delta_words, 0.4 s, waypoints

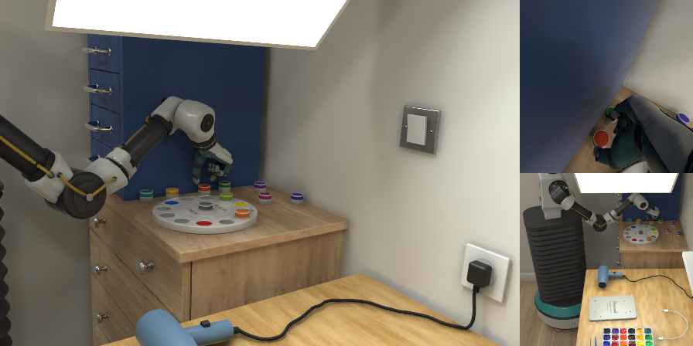R -128 331 1292, -27 93 27, 70 0 71, 24, tips 15 20 124, 15 74 125, 6 43 74, -10 40 66, -21 40 60. Base. Camera 377, 1 23 97, 100 -5 0

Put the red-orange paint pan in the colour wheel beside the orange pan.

R down 20 near 1 tipaway 0 close 4t501503499i501497500m500500500r500500499l500499500 B500500500
